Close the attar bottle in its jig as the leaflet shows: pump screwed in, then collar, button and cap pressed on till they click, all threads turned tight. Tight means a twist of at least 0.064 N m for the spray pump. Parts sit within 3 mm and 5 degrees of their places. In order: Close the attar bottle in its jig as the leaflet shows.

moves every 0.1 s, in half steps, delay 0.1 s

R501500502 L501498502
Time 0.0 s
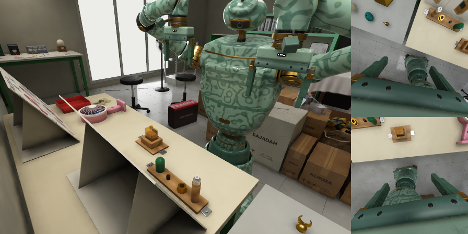C527 R504535442500600500422500562110e465498500 L564545363499600501422499563110e634509365

B502497495
B506491482
B511484468
R492500502 L492500502 B514480459
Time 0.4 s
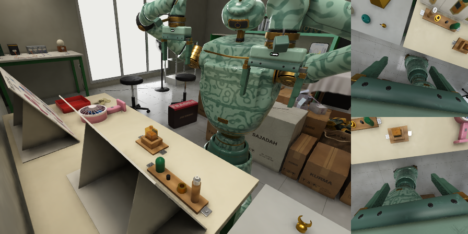C527 R502535444499600500423499564110e463498503 L560545364499600501424499564110e629509365

B513480460
B510485471
hold
hold
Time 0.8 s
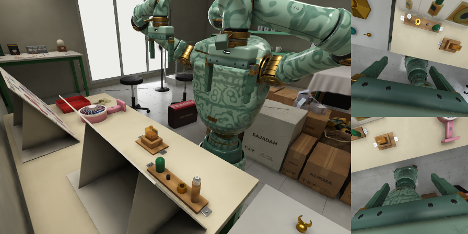C527 R486535456500600499431500572110e456498518 L535545370500600501431500573110e606509362

hold
hold
hold
hold
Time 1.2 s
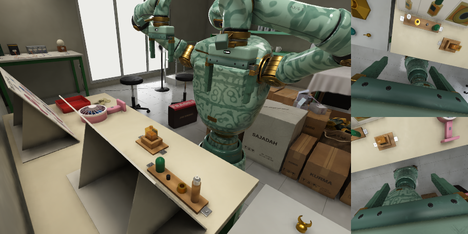C527 R486535456500600500431500572110e456498519 L535545369500600501431499573110e605509362

hold
L488520481500500500460
L474542462500500500460
L463562443500500500460
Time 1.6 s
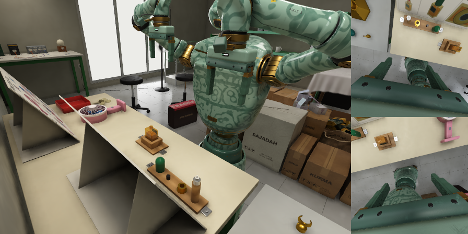C527 R487535456499600500431500572110e456498519 L534547367500600501431499573074e604510362

L459572434500498500466
L455576431
L456578433497500499500
L456580433
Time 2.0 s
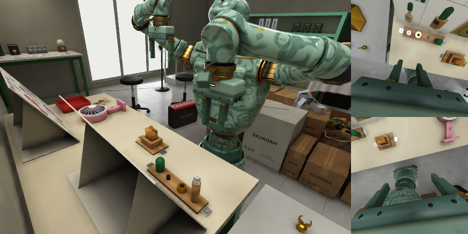C527 R486535456499600500431500572110e456498518 L524562353500600501431499572036e597520359

L457580435
L467570447
L478558464
L488538481
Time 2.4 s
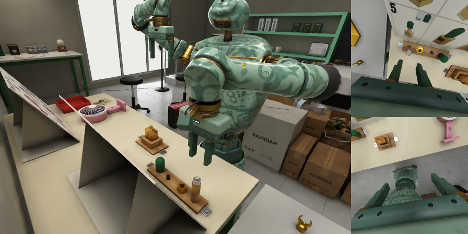C527 R486535455499600500431500572110e456498518 L516578341501600501431500572036e587530358

L497522495
L500512500
L500508500
hold
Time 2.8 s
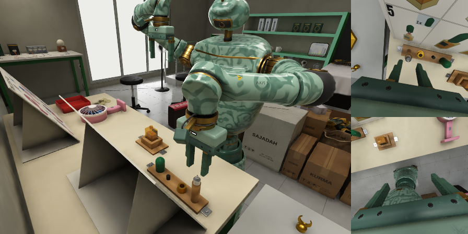C527 R486535456499600500431500572110e456498518 L515583339500600500431500572036e585534358

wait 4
L501498502
hold
hold
L501498502
hold
hold
L503504498
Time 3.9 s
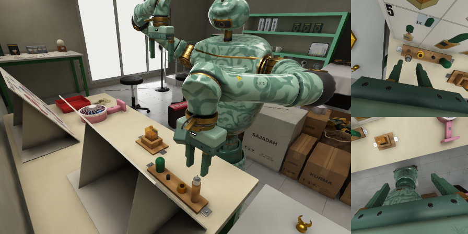C527 R486535456500600500431500572110e456498518 L515583339500600500431500572036e585534358

L506514494
L506536494
L503552498
L501538502
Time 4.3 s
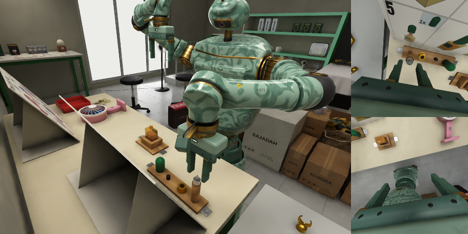C527 R486535456500600500431500572110e456498518 L516589338500600500431500572036e586536358

hold
hold
hold
L500500500500498500464
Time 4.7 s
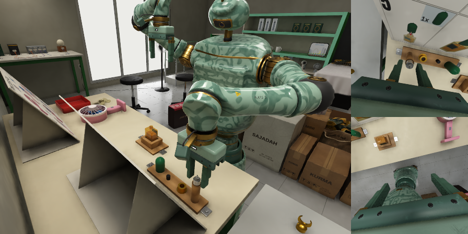C527 R486535456500600500431500572110e456498518 L516592339500600500431500572036e586539358

hold
hold
hold
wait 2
L501468502
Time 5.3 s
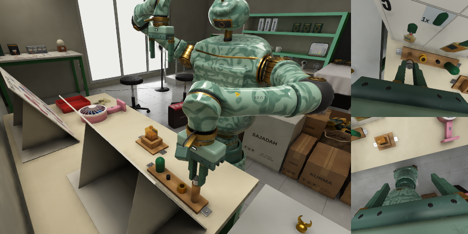C527 R486535456500600500431500572110e456498518 L516592339500600500430500572019e586539358

L501434502
L501406502
L497398507
L480414536
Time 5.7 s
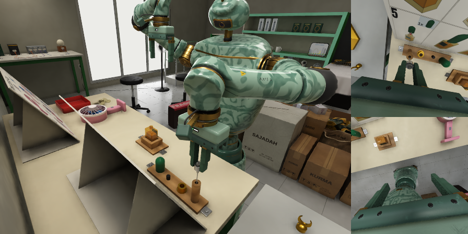C527 R486535456500600500431500572110e456498518 L516580339500600500430500572019e586533358

L462438568
L450464590500502500500
L446480599
L444490603
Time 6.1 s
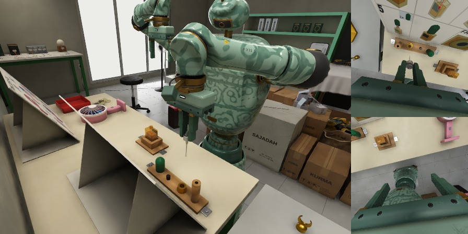C527 R486535456500600500431500572110e456498518 L508566353500600500431500572019e580524362

L444496603
L444498600
L444500600
L445502602
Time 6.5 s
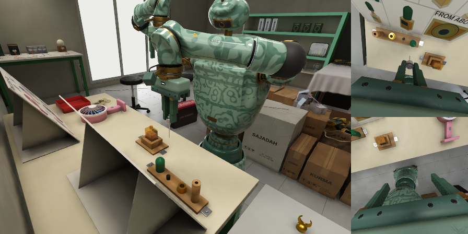C527 R486535456499600500431500572110e456498518 L496566375500600500431500572019e569520367

L445506602
L445510602
L448512598e440506551
L455516579e452512544
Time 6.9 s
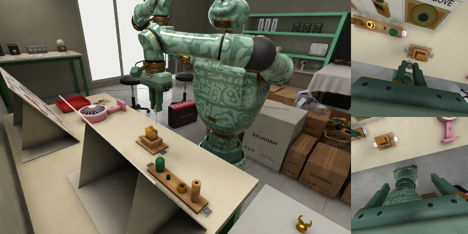C527 R486535456499600500431500572110e456498518 L484567397501600500431500572019e556518377

L467520558e464512534
L484522531e483512515
L495518510e494514501
L501514502
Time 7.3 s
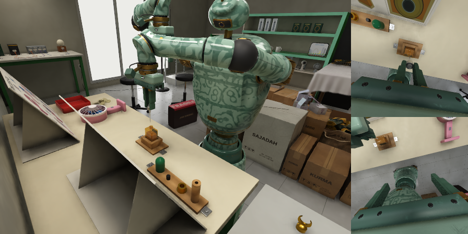C527 R486535456500600500431500572110e456498518 L478572407500600500431500572019e547520385

L502508499
L502506499
L502504499
hold
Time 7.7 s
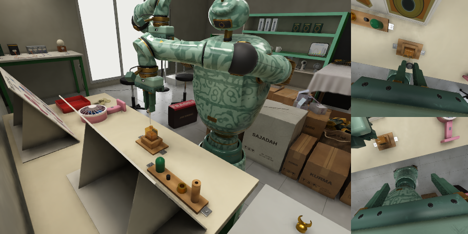C527 R486535456500600500431500572110e456498518 L478574407500600500431500572019e547522384

L501500502
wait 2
L500518500
L503536501
L503546501
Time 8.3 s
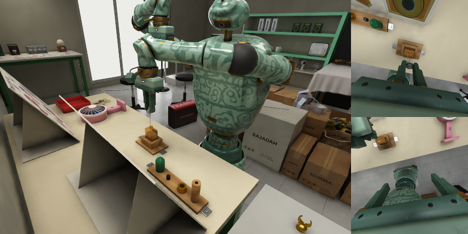C527 R486535456500600500431500572110e456498518 L478575407500600500431500572019e547523384

L503550501498500501500
L502548499
L502540499
L500526500
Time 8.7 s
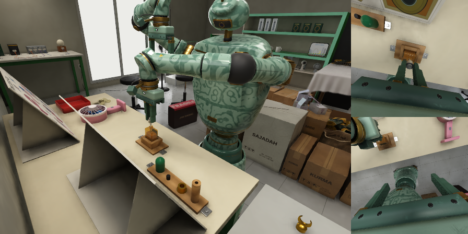C527 R486535456500600500431500572110e456498518 L479585407500600500431500572019e547529383

L501516502
L501510502
L501512502
hold
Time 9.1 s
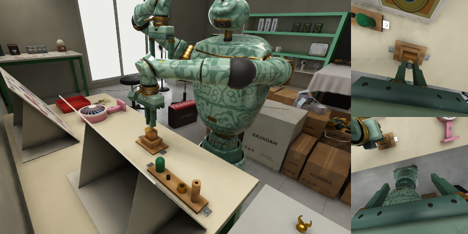C527 R487535456499600500431500572110e456498518 L479590407500600499431500572019e547531382

L501508502
hold
hold
L499502503
L499496503
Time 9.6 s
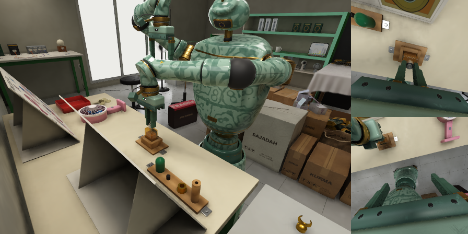C527 R486535456499600500431500572110e456498518 L479590407500600499431500572019e547532382

L500494504
hold
L500500504
L499508503
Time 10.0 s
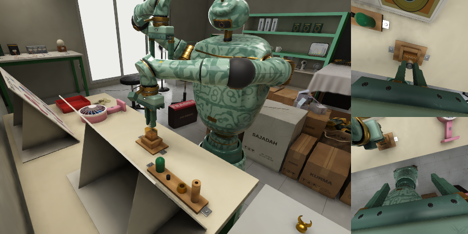C527 R486535456500600500431500572110e456498518 L479590407500600499431501572019e547531382

L499508503
hold
hold
L502502503
L502498503
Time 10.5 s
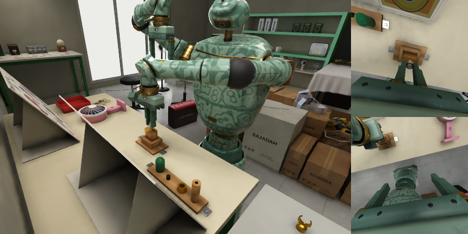C527 R486535456499600500431500572110e456498518 L479590407500600499431501572019e547532382

L502496503
hold
L502502503
L501508502
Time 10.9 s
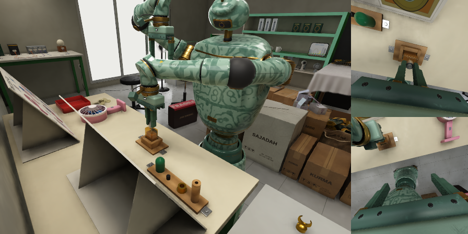C527 R486535456500600500431500572110e456498518 L479590407500600499431501572019e547531382

L501508502
hold
hold
L500506500
L499502498500504500500
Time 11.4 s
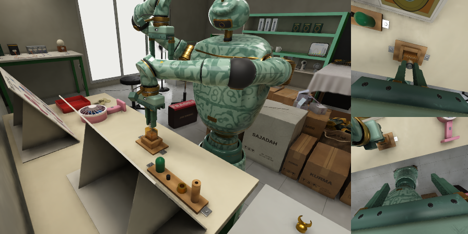C527 R486535456499600500431500572110e456498518 L479590407500600499431500572019e547532382

L499502498500528500500
L500502500500556500500
L500502500500582500500
L500502500502600499500
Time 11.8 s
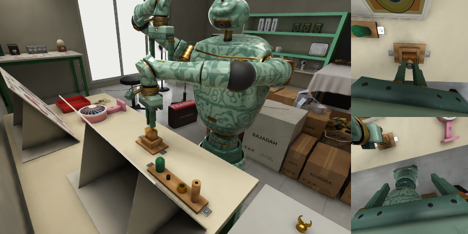C527 R486535456500600500431500572110e456498518 L479590407500600500453500589019e547533382

L500502500502606499500
L500502500500608500500
L500502500500608500500
L500502500500608500500
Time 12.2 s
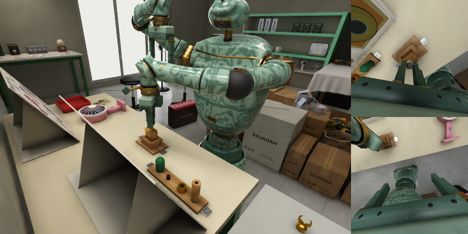C527 R486535456500600500431500572110e456498518 L479590407500600500528500596019e547540381

L501502502499610498500
L501504502499608498500
L500504500500608500500e496540509
L500504500502608499500
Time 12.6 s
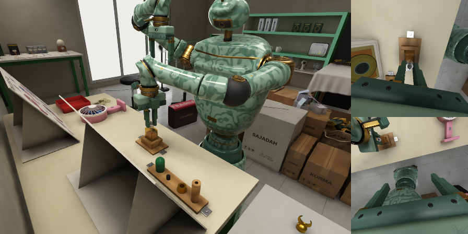C527 R486535456500600500431500572110e456498518 L479590407500600499588500547019e546545382

L501504502502608499500
L501504502500608500500
L501504502500608500500
L501504502501608497500
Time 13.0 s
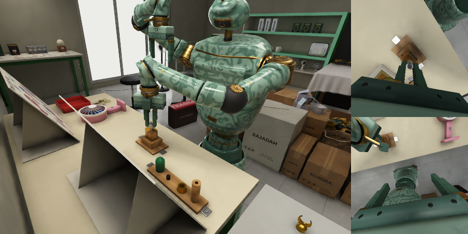C527 R486535456500600500431500572110e456498519 L479590407499600500595501470019e546552384

L501504502501608497500
L501504502502608499500e499514506
L501504502500608500500e500506500
L501504502500608500500e500504500
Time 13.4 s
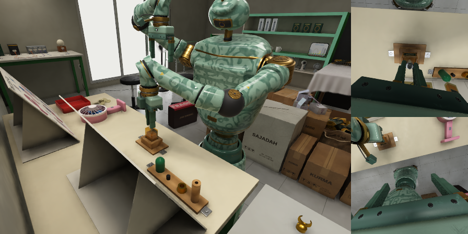C527 R486535456500600500431500572110e456498519 L479590407500600500546500411019e545556386

L501504502501608497500e500502500
L503504501501600497500e500502500
L503502501500564500500
L502502499500526500500
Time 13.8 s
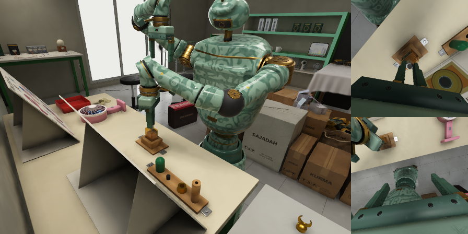C527 R486535456500600500431500572110e456498518 L479590407500600500475499403019e545556386

hold
hold
L503502501500500500512
L503500501500494500500
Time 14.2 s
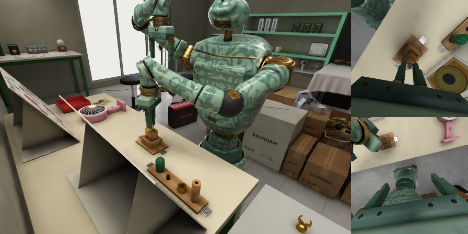C527 R486535456500600500431500572110e456498519 L479590407500600500469500405019e545557386

L502500499500470500500
L500498500500444500500
L501500502500418500500
L500498500500402500500
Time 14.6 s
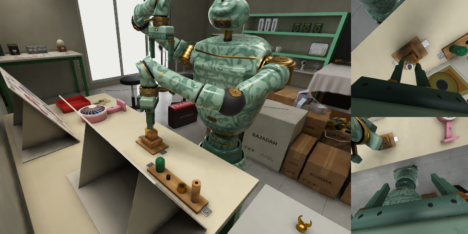C527 R486535456500600500431500572110e456498518 L479590407500600500498500400031e545555385

L502498499498396501500
L502498499498394501500
L501498502499394503500
L501498502501394502500
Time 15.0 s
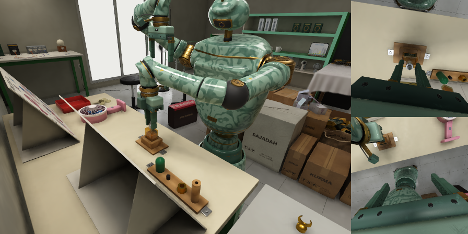C527 R486535456500600500431500572110e456498518 L479591407500600499561499420031e546548383

L500498500500396500500
L502498499500394500500
L501498502498394501500
L501498502499394503500
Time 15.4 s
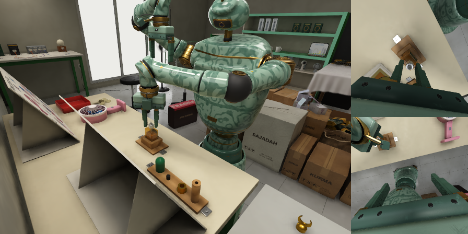C527 R486535456500600500431500572110e456498518 L479591407500600500600500497031e546542382

L501498502499394503500
L501498502500394500500
L501498502500394500500
L500498500500394500500
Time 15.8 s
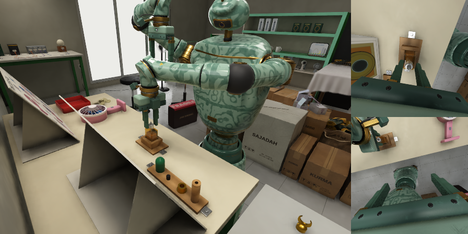C527 R486535456500600500431500572110e456498518 L479591407500600499573500569031e547535382

L502498499501396502500
L502498499499396503500
L501498502498394501500
L501498502500394500500
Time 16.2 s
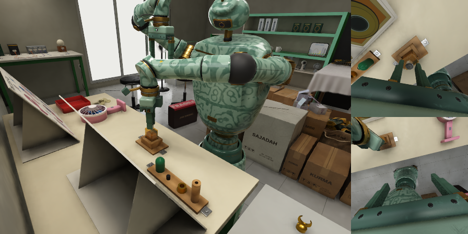C527 R486535456500600500431500572110e456498518 L479591407500600499504501600031e547529383

L501498502501392502500
L501498502501394502500
L501498502500394500500
L501498502498402501500
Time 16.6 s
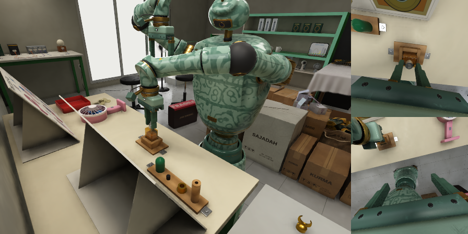C527 R486535456500600500431500572110e456498518 L479591407500600500431500573031e547522385

L500498500498438501500
L501498502500476500500
hold
hold
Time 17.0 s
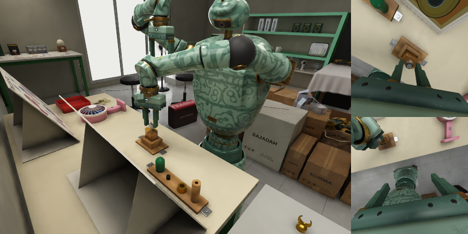C527 R486535456500600500431500572110e456498518 L479591407500600499409500542031e546518387

L500500500500502500469
L500500500500506500500
L501500502500528500500
L501500502500556500500
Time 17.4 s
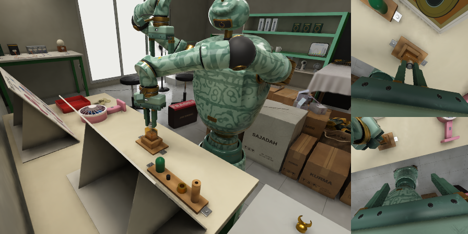C527 R486535456500600500431500572110e456498518 L479591407500600499411500546018e546519387

L503500501502582499500
L500500500502600499500
L500500500502606499500e500532488
L500500500502606499500
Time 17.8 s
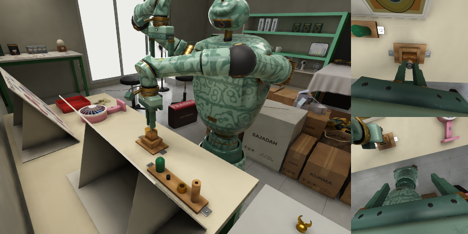C527 R486535456500600500431500572110e456498519 L479591407500600500455501589018e546524385

L501502502500606500500
L501502502501606502500
L501502502502606499500
L501502502502606499500
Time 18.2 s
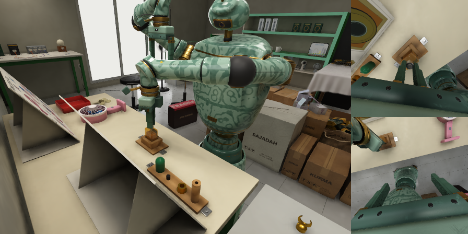C527 R486535456500600500431500572110e456498519 L479591407500600499531501595018e547530382

L501502502502606499500
L501502502502608499500
L501502502500606500500
L501502502500606500500
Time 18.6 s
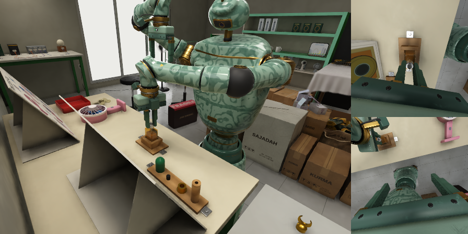C527 R486535456500600500431500572110e456498519 L479591407500600500589500545018e547538381

L501502502501606497500
L501502502501606497500
L501502502500606500500
L501502502500606500500
